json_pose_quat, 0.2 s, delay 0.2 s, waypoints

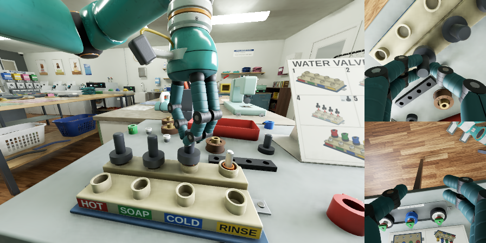R 361 -292 242, 1 0 -100, -52 86 0, 49, tips 0 -34 146, 12 33 147, -12 33 147. L 314 203 109, 0 -1 -100, 13 99 -1, 8, tips 0 13 145, 12 -12 146, -12 -13 147. Base. Camera 172 68 187, 66 70 -28, 73 -68 0
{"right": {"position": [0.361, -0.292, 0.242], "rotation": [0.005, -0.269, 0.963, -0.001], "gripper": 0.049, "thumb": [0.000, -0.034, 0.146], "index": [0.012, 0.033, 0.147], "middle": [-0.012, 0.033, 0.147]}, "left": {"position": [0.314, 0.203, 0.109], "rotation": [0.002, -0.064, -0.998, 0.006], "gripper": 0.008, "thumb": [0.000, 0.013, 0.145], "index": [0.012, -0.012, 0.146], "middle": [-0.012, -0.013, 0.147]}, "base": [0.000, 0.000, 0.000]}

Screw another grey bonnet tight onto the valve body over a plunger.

{"right": {"position": [0.361, -0.291, 0.242], "rotation": [0.007, -0.267, 0.964, 0.002], "thumb": [0.000, -0.035, 0.146]}, "left": {"position": [0.313, 0.203, 0.101], "rotation": [0.001, -0.025, -1.000, 0.006], "gripper": 0.000, "thumb": [0.000, 0.008, 0.143], "index": [0.012, -0.008, 0.145], "middle": [-0.012, -0.006, 0.144]}}
